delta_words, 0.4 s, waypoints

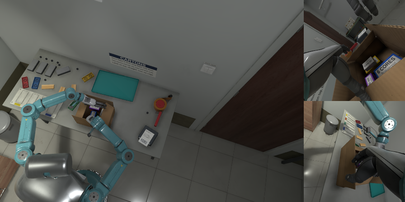R -281 1535 479, 13 99 -7, -68 14 72, 45, tips 15 17 125, 21 77 125, 4 77 125. L -297 1599 650, 27 96 10, -94 24 23, 96, tips 15 36 106, 21 -129 107, 4 -131 108. Base. Camera 1758, 7 91 40, 100 -8 0

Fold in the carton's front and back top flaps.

R left 16 down 35 near 20 tipnear 3 cw 6 tipleft 1 open 1t500500500i500500500m500499500 L right 3 down 65 near 1 tipaway 3 tipleft 13t500500500i500499500m500500500 B500500500
